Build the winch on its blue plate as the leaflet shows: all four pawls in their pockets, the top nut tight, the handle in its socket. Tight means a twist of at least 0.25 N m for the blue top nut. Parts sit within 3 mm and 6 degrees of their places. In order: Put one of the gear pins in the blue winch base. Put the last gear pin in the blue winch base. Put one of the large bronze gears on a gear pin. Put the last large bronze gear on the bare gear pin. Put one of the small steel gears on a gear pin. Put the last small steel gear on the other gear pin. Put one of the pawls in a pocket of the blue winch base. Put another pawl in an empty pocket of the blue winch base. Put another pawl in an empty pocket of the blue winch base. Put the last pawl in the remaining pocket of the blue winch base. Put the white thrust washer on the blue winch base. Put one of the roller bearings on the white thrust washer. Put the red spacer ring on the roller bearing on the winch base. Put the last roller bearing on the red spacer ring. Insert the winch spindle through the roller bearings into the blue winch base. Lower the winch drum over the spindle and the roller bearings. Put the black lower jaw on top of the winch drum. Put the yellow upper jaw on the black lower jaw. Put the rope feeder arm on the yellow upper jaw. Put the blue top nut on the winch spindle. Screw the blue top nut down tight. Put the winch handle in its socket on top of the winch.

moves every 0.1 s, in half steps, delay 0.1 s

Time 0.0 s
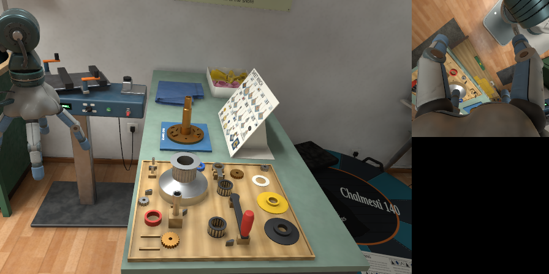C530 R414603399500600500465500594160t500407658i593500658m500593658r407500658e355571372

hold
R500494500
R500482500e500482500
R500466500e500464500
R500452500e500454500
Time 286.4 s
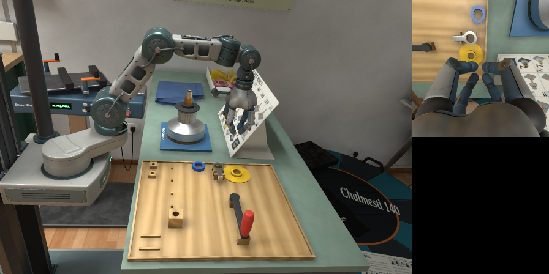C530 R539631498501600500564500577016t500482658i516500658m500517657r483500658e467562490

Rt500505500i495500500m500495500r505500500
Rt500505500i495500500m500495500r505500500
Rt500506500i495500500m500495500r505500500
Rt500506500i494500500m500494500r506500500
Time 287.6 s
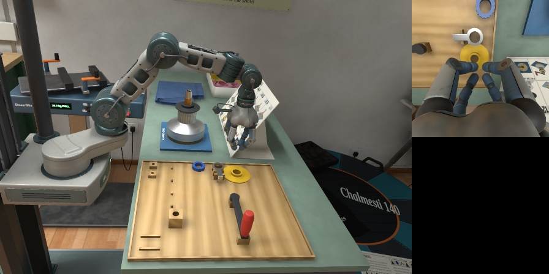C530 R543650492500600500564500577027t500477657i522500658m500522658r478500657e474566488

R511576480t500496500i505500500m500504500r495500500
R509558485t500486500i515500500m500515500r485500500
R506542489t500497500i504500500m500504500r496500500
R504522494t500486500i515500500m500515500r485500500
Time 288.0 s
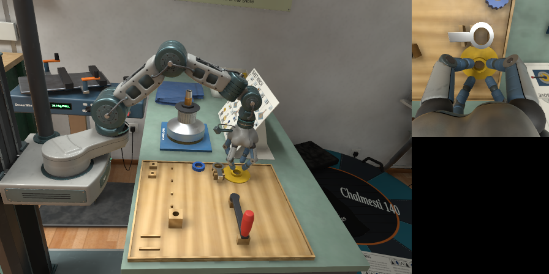C530 R545664488500600500564500577049t500466657i534500658m500534658r466500658e479571486

Rt500480500i521500500m500521500r479500500
hold
hold
hold
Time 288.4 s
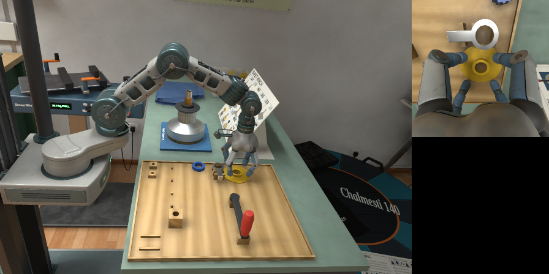C530 R545666487500600500564500577084t500448658i551500658m500551658r449500658e479571486

hold
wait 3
R498512501
R498524501501500502500
R498528501
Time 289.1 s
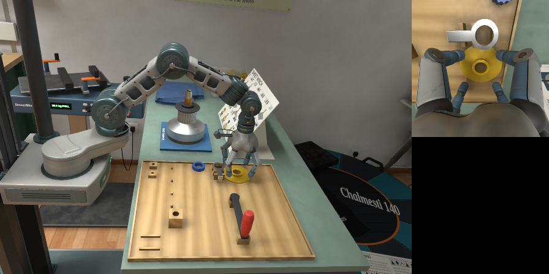C530 R545667487500600500564500577092t500444657i556500658m500556658r444500658e479571486

R500520500
R498510501
hold
hold
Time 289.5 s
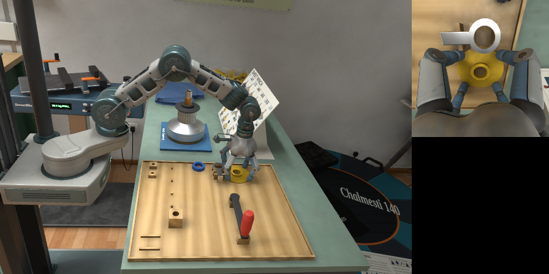C530 R545671488500600500564500577092t500444657i556500658m500556658r444500658e481573486

Rt500505500i495500500m500495500r505500500
hold
Rt500505500
R500504500500500500500t500505500i495500500m500495500r505500500
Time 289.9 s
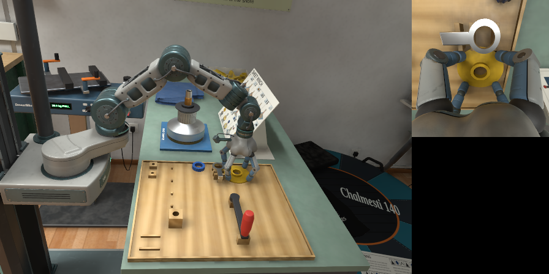C530 R545671488500600500564500577084t500449657i552500658m500553658r447500658e481573486

R500504500t500505500i495500500m500495500r505500500
Rt500501500i495500500m500495500r505500500
Ri494500500m500499500r505500500
Rt500503499i495500499m500495499r505500499
Rt500509498i487500497m500487497r513500497
Rt500513497i480500495m500480495r520500495
Rt500514497i478500495m500479495r521500495
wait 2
R513494501
R528484499
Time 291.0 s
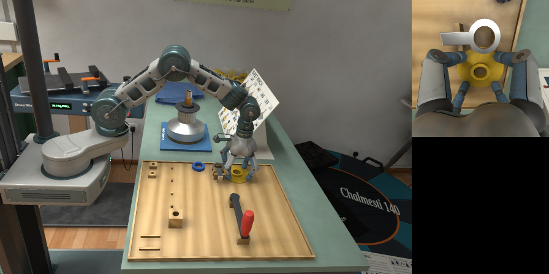C530 R545670488500600500564500577082t500450657i551500658m500551658r449500657e481573486

R533472501e513514499
R526464504
R511452515
R499440518
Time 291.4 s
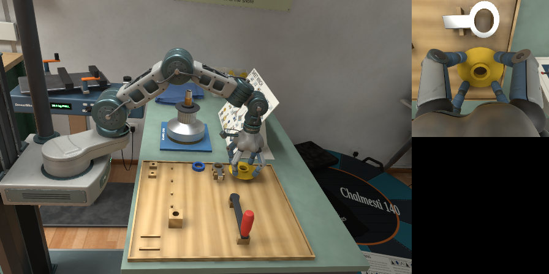C530 R551665488500600500564500577082t500450657i551500658m500551658r449500657e483575486

R484428524
R473418534
R461412541
R455408542
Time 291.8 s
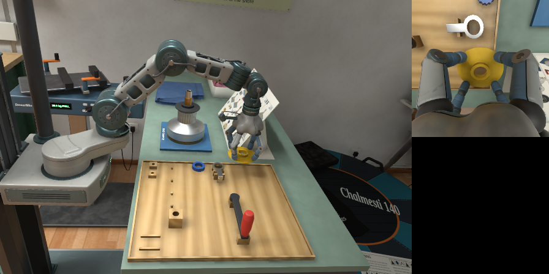C530 R546647495500600500564500577082t500450657i551500658m500551658r449500657e475567489

R448408545
R443414549
R439420555
R437426561
